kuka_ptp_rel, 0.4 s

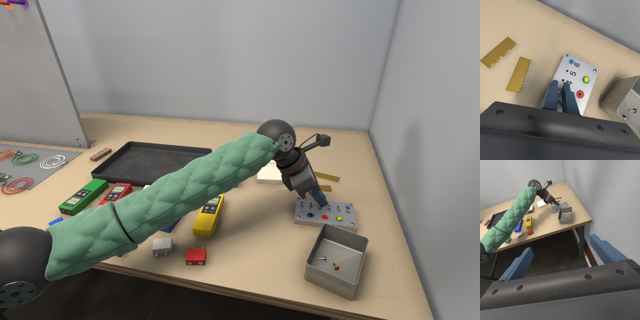R joints -1 26 -13 139 -136 68 -10, 572 -109 275, 57 66 -49, 74 -67 -3, 110. L joints 26 7 4 78 22 -72 150, 943 319 34, 53 -23 -82, -40 -92 0, 10. Torso joints 845. Camera 559 -88 479, 33 79 -52, 92 -40 -3

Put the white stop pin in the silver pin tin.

L: PTP_REL {A1 0.39, A2 0.22, A3 -0.12, A4 2.29, A5 0.79, A6 -3.03, A7 -0.60}
L: GRIP(6.6)
